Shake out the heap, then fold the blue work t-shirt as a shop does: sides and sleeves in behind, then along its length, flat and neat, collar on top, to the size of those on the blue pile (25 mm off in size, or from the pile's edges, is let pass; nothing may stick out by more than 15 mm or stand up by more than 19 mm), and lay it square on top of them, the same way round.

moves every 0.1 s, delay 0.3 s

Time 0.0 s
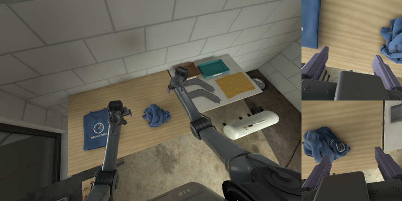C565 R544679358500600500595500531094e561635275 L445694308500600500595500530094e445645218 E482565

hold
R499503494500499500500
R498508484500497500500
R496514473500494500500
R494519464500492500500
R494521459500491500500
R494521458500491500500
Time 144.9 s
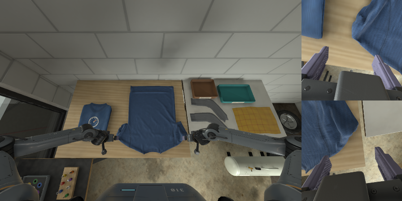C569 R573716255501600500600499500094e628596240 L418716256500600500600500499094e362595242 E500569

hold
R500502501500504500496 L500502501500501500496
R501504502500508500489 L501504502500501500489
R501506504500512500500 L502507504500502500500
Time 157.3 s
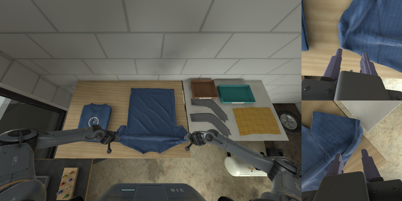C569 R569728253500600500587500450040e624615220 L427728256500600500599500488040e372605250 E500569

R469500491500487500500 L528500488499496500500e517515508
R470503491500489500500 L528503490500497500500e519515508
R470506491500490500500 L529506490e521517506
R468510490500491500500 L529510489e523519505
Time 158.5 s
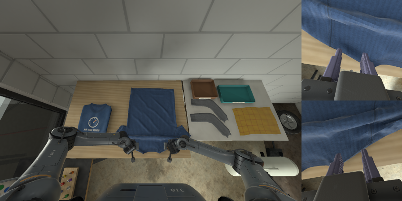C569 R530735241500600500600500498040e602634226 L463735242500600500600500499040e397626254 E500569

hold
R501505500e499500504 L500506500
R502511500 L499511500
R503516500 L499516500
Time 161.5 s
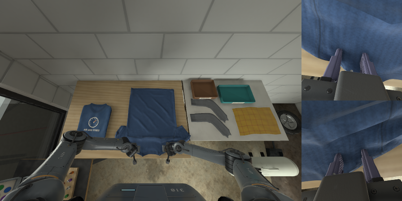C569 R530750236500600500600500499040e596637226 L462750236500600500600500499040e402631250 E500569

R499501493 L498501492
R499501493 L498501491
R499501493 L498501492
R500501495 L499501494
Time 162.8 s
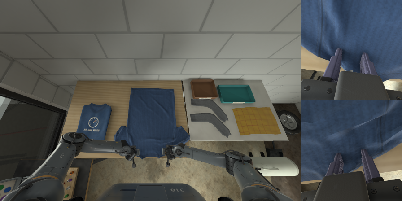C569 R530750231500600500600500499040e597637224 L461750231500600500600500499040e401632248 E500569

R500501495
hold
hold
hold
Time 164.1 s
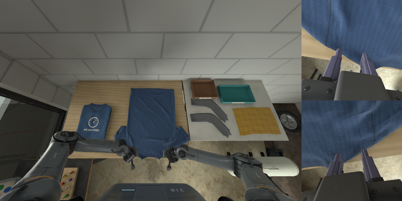C569 R531736229500600500600500499044e606632221 L460736231500600500600500499040e392626250 E500569

R523479497500500500508 L475479498500500500508e475480495
R527481496 L471480496e472477493
R531482495500499500508 L467482496500499500509e470474490
R534484495 L463484496
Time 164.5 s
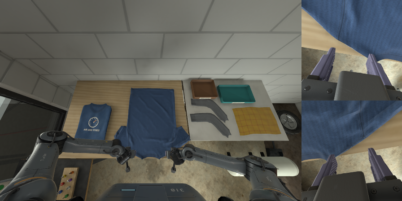C569 R538725228500600500600500499074e615625219 L452725230500600500600500499074e381618248 E500569

R537486495500500500507 L460486496500500500506
R537489495 L460489496
R535492496500500500503 L463491496500500500504
R528495497 L469494496
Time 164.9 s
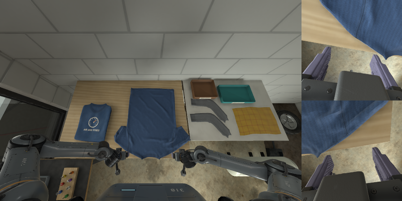C569 R552717226500600500600500500090e627612216 L437717229500600500600500500090e367605242 E500569

R520497497 L478497498
R511498498 L489499499
hold
hold
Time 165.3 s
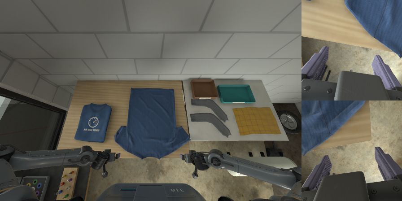C569 R566714224499600500600501500094e633600213 L422714227500600500600500499094e358595233 E500569

L500500500
hold
hold
Re499503490
Re499504483
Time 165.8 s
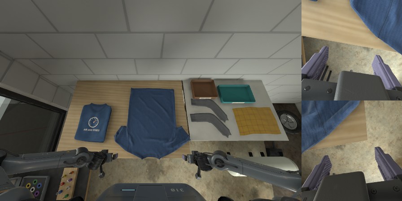C569 R568714224500600500600500500094e634600212 L420714227500600500600500499094e358594232 E500569

Re498504483
Re498504484
Re498504483
Re496505482
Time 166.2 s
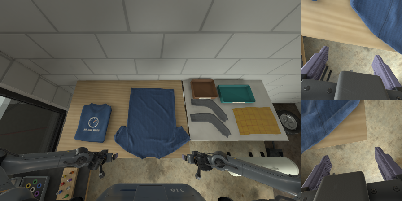C569 R567714224500600500600500500094e633601207 L420714227500600500600500499094e358594232 E500569

Re496505481
Re495505480
Re494505479
Re493506478
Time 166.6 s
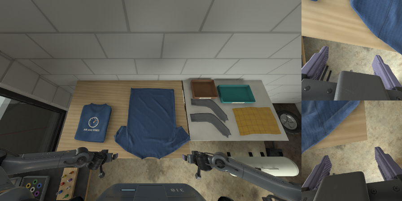C569 R568714224499600500600501500094e632603199 L420714227500600500600500499094e358594232 E500569

Re492507476
Re490507475
Re487508473
Re485508471
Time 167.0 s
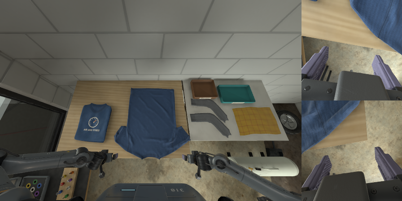C569 R568714224499600500600501500094e629605189 L420714227500600500600500499094e358594232 E500569

Re482509470
Re480509470
Re477510470
Re474510470
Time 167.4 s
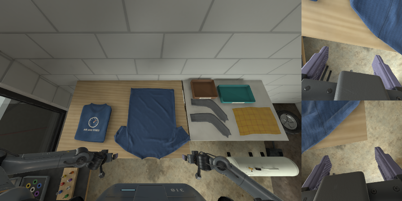C569 R568714224499600500600501500094e622609176 L420714227500600500600500499094e358594232 E500569

Re470510470
Re468510471
Re466510474
Re464509476
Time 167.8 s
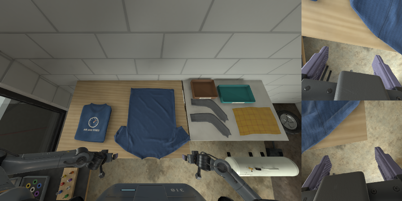C569 R568714224499600500600501500094e611613163 L420714227500600500600500499094e358594232 E500569

Re462508478
Re461508481
Re461508484
Re461506486
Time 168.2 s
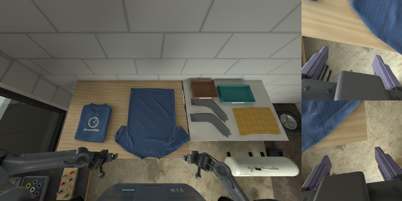C569 R568714224499600500600501500094e595618152 L420714227500600500600500499094e358594232 E500569

Re461505489
Re462504491
Re462504493
R500499505500502499500e465506499 L500499504500501500500
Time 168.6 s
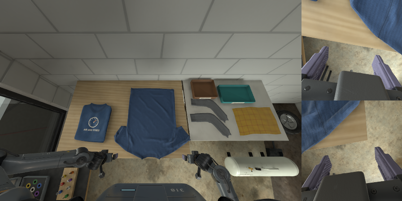C569 R568714224499600500600501500094e577621146 L420714227500600500600500499094e358594232 E500569

R499497516500505499500 L502497514500505501500
R498495529500509500500 L505495525500509500500
R499493542500513500500 L508493536500513500500
R496492548500516500500 L508491542500516500500
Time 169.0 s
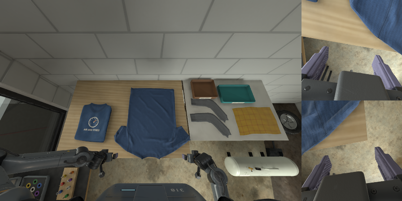C569 R567713226500600500600500496094e561624146 L420713229500600500600500496094e358594234 E500569

R497491551500516499500 L510491545500516500500
R497491550500516499500 L509492543500516500500e513497529
R497491550500516500500 L510492543500516500500
R497491550500516500500 L509491544500516501500
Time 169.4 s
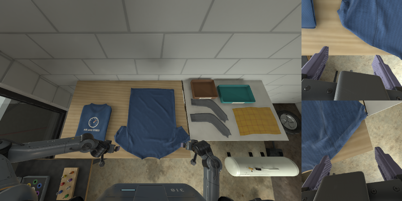C569 R566710246500600500597500474094e547637163 L424710247500600500597500474094e362594242 E500569

R497491550500517500500 L509491544500516501500
R497491550500516500500 L509491543500516500500
R496491550500516499500 L509491544500517500500
R497491549500516499500 L509491544500517500500e518493525
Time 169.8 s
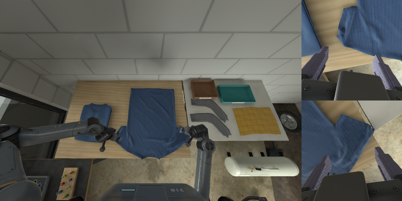C569 R565706269500600500587500451094e547645182 L428706266499600500587501451094e368593254 E500569

R498491549501516500500 L510492543500516500500e519492525
R496491551501516500500 L509491543500516500500
R496491550500516500500 L509491544500516500500
R497490550500516500500 L509491544500516501500
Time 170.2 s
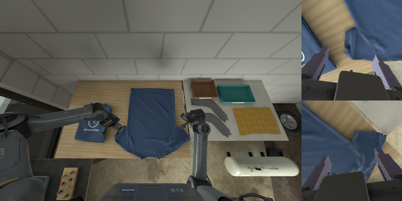C569 R564702291500600500572500431094e552649202 L433702285500600500572500430094e375590265 E500569

R497491549501516500500 L509491543500516501500
R497491548501516500500 L509492542500515500500e523491520
R496492544500514500500 L508493538500514500500
R497493538500512500500 L507493533500512500500
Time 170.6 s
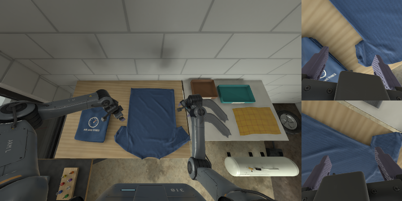C569 R563698313500600500553500415094e556648223 L437698305499600500552500415094e385587274 E500569

R498495528501509500500 L505495525500509500500
R499497518501506500500 L503497516500506500500
R499499508 L502499507
hold
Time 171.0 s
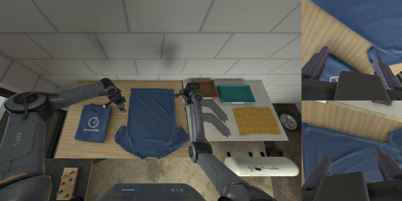C569 R562695330500600500536500407094e558643239 L440695320500600500536500407094e394585280 E500569

hold
hold
B501499501
B501497506
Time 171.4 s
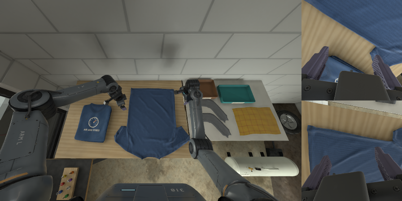C569 R561695332500600500533500406094e558642242 L441695321499600500534500406094e395585281 E500569

B502493514
B503489523
B504485531
B505481538
B506477545
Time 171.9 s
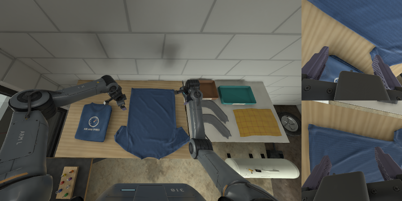C569 R561695332500600500533500406094e558642242 L441695321499600500534500406094e395585280 E500569

B507474552
B508471558
B508469563
L500500500 B509466568
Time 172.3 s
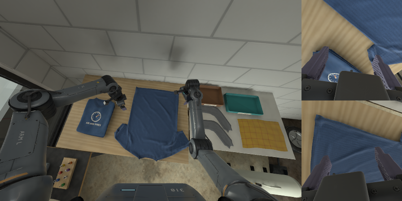C569 R561695332500600500533500406094e559642243 L441695321500600500534500406094e395585279 E500569

B510464572
B511463576
B512462579
B512461580
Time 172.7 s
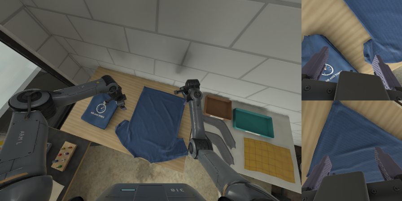C569 R561695332500600500533500406094e559642244 L441695321499600500534500406094e394585278 E500569

B512460581
B512460580
B512461580
B512462578
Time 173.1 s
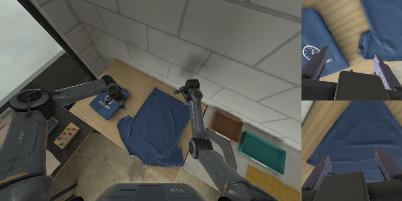C569 R561695332500600500533500406094e559642244 L441695321500600500534500406094e394585278 E500569

B511463576
B510464572
B509466568
B509469563
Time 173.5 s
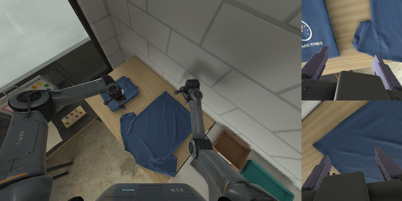C569 R561695332500600500533500406094e559642244 L441695321500600500534500406094e394585278 E500569

B508472558
B507475551
B506478544
B505481537
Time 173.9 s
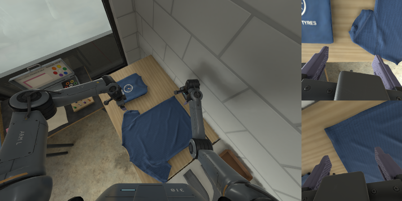C569 R561695332500600500533500406094e558642243 L441695321500600500534500406094e394585279 E500569

B504485530
R500500500 B503489523
B501494514
B500497506
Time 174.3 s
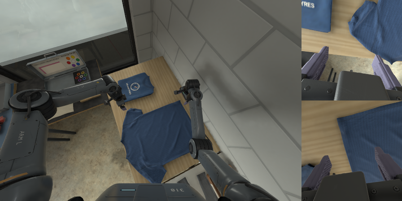C569 R561695332500600500533500406094e558642242 L441695321500600500534500406094e395585280 E500569

hold
hold
hold
hold
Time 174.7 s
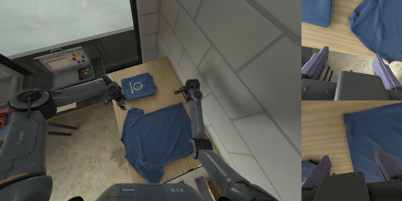C569 R561695332500600500533500406094e558642241 L441695321499600500534500406094e395585281 E500569

R500502500 L500502500
R500507500e500507500 L500507500e500507500
R500515500e500516500 L500515500e500515500
R500522499e500521500 L500522499e500521500
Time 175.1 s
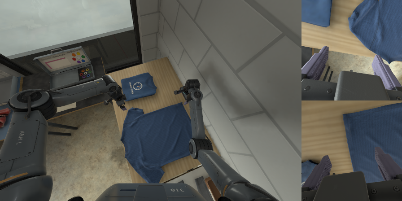C569 R561695332500600500533500406094e558642241 L441695321499600500534500406094e395585281 E500569

R500526500e500521500 L500526500e501524500
R500524500e500520500 L500524500e501523500
R500521500e500520500 L500521500e500521500
R501518501e500520500 L500519500e499519500
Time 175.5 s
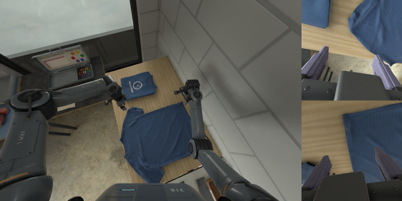C569 R561696332500600500533500406094e558643241 L441696321500600500534500406094e395587281 E500569

R500519500e500520500 L500519500e499520500
R500518500e500520500 L500518500e499519500
R500513500e500519500 L500513500e498515500
Re500511500
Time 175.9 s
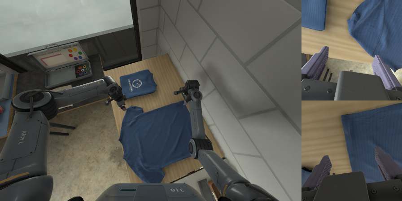C569 R561697332500600500533500406094e558643241 L441697321499600500534500406094e395587281 E500569

hold
hold
hold
hold
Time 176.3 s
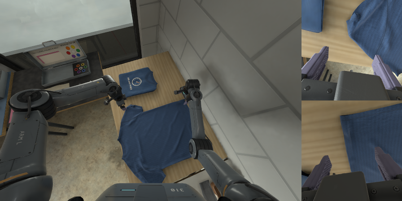C569 R561694332500600500533500406094e558642241 L441694321499600500534500406094e395584281 E500569

R503505502500500500494 L502506501500500500494
R507511505500500500483 L504511503500500500484
R511516508 L506517504
R512519509500500500472 L506520505500500500473
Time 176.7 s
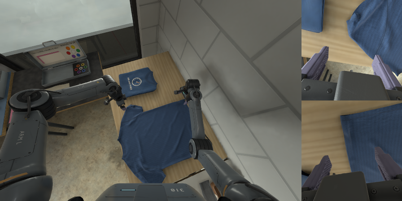C569 R561695332500600500534500406094e558642242 L441695321499600500534500406094e396585281 E500569

R511521508 L507522505
R510521508500500500483 L506522504500500500484
R508522506 L505522503
R507522505501500500489 L504522503501500500489
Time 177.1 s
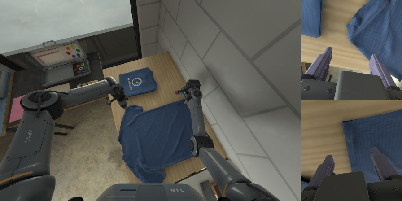C569 R566702336500600500533500406066e560640246 L443703323500600499534500406067e402591282 E500569

R506523504 L504522502
R505523503500500500500e507493511 L503522501
R503523502e507492511 L503522501
R503523501 L502522501
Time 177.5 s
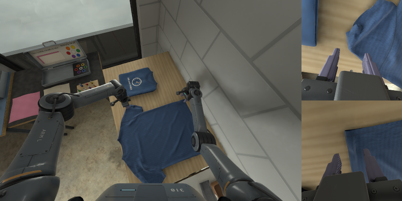C569 R570712338500600500533500406044e562637251 L446713325500600500534500406045e408597282 E500569

R501522500 L501521500
R501519500 L500519500
R501515500 L500514500
R500511500 L500510499
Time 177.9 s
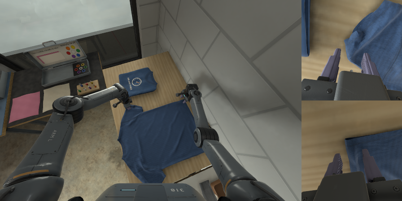C569 R571723339500600500533500406044e564633256 L447722325500600500534500406045e415603281 E500569

R500506501 L500505500
hold
hold
hold
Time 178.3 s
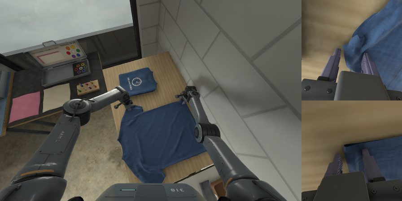C569 R571729339500600500533500406044e564630260 L447728325500600500534500406045e418607280 E500569

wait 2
R500501497500500500485 L501500498500500500485
R501501495500500500470 L501500496500500500470
R501502495 L501500495
R501502495500500500460 L501500495500500500490
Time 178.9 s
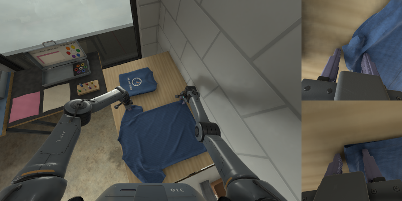C569 R571729339500600500533500406044e564630260 L447728325500600500534500406045e418607280 E500569

R501501495500500500461 L502500496500500500490
R501501495 L501500495500500500492
R501502496 L501500495500500500492
R502502495 L501500496500500500490
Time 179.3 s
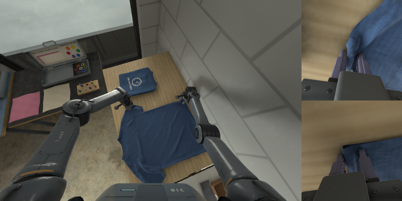C569 R572729337500600500533499406017e564633257 L448728323500600500534500406015e416607280 E500569

L501501497500500500490
L500501498500500500492
R500502498 L500500500500500500495
hold
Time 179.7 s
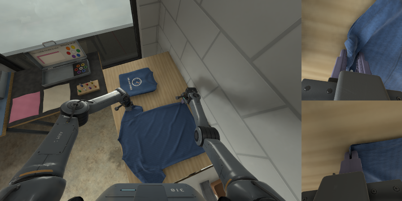C569 R573729336500600500534500406003e564634255 L448728321500600500534500406008e415607279 E500569

hold
hold
hold
hold
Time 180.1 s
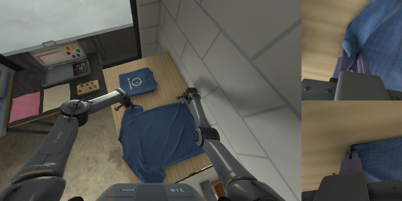C569 R573729336500600500534500406003e564634255 L448728321500600500534501406010e415607279 E500569

hold
hold
L500500499
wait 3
R500499498501500501500 L500494498e495493502
R501496497 L500487497501500500500e488488503
R500493497502500501500 L500480496502501500500e482485503
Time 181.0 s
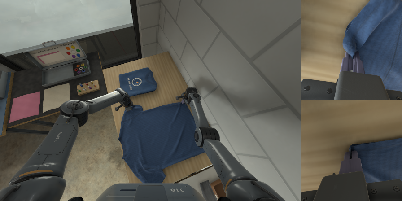C569 R573729336500600500534500406003e564634255 L448728321500600500534501406004e415607279 E500569

R500490498503500501500 L501476495503501501500
R501490496503501501500 L501475493503500501500
R502490495503501501500 L502477491502500501500
R502491495503500501500 L503478491502500501500
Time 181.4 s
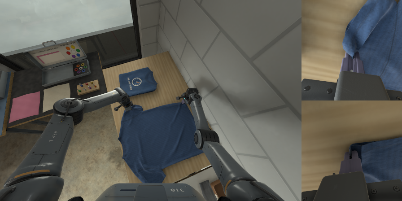C569 R573726335499600503534503406003e564638249 L448721320499600503533503406004e408600281 E500569

R502491495503500501500 L504479489503500501500
R502491494503500501500 L504480486503500501500
R502492493503500501500 L505481484503500501500
R503493492503500501500 L506482483503500501500
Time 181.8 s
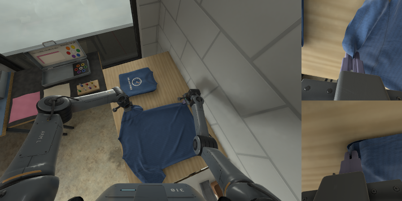C569 R574722333498600507533508406003e563641242 L449711316498600507533507406004e400595280 E500569

R504493492503500501500 L506484481502500501500e494491500
R503494492503500501500 L506486480502500501500
R503494492503500501500 L506487480503500501500
R503495491503500501500 L507488479503500501500
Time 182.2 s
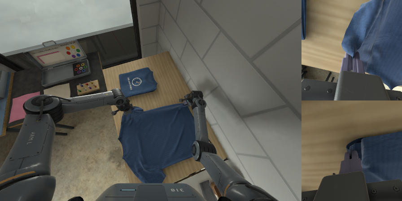C569 R575718329496599512533512406003e561644235 L452702308497599512533512406004e396591279 E500569

R504496490502500501500 L508489479503500501500
R504496491502500501500 L508490478502500501500
R503496491503500501500 L508491477502500501500
R503497490503500501500 L508494477503500502500
